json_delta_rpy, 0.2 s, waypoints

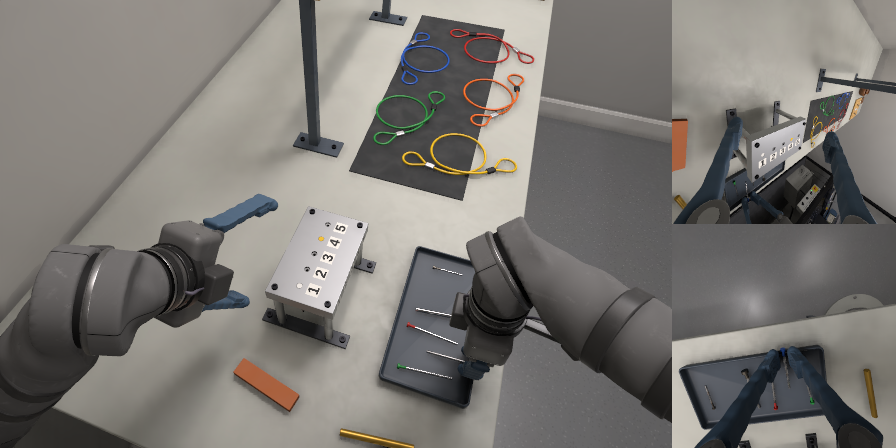R 562 -99 30, 1 -8 -100, -99 -12 0, 13. L 514 223 159, 71 1 -71, 71 1 71, 124. Camera 282 -23 650, 53 27 -80, 45 -89 0

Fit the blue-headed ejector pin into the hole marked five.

{"right": {"position": {"x": -1.6, "y": 11.4, "z": -1.8}, "rotation": {"roll": 10.0, "pitch": 1.1, "yaw": 0.1}}, "left": {"position": {"x": 0.0, "y": -0.1, "z": 0.0}}}
